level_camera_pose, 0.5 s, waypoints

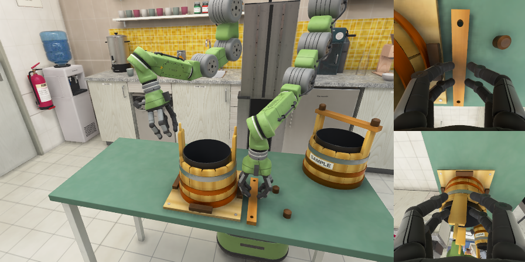R -117 337 713, 27 94 -20, 26 13 96, 40, tips 19 -28 146, 18 28 147, -18 28 146, -18 -28 146. L 181 534 613, -1 100 1, 96 1 -27, 22, tips 18 21 145, 18 -17 144, -18 -16 144, -18 19 144. Base. Camera 1370, -2 43 90, 100 4 0
R471584428527594480526513596040t500500500i500500500m500500500r500500500 L545634403499600501596501473022t500500500i500500500m500500500r500500500 B500500500

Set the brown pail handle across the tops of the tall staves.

Rt500501500 L542633391500600500596500473038t500506501i500490502m500489503r500508502 B500500501
